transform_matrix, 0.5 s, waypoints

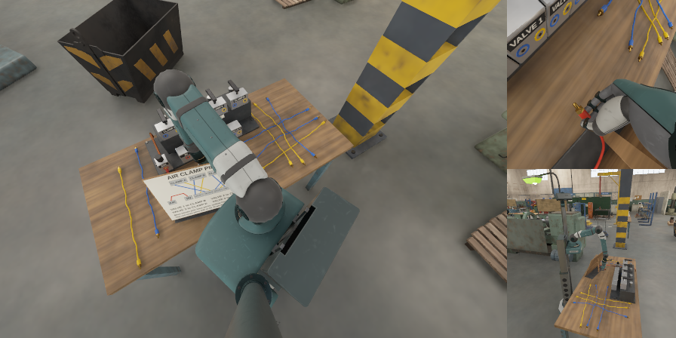R 461 -47 898, 13 56 -82, -47 -69 -55, 8, tips 14 34 124, 22 59 125, 4 55 126. Base. Head -51 63. Camera -21 124 1811, 28 -35 -89, -78 -62 0
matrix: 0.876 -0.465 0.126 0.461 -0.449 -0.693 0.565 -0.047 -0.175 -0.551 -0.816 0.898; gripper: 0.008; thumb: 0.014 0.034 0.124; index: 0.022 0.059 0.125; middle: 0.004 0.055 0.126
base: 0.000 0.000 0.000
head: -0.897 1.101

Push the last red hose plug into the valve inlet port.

matrix: 0.960 -0.268 0.077 0.500 -0.260 -0.760 0.595 -0.039 -0.101 -0.592 -0.800 0.880; gripper: 0.000; thumb: 0.017 0.058 0.115; index: 0.020 0.043 0.119; middle: 0.004 0.047 0.121
head: -0.896 1.100
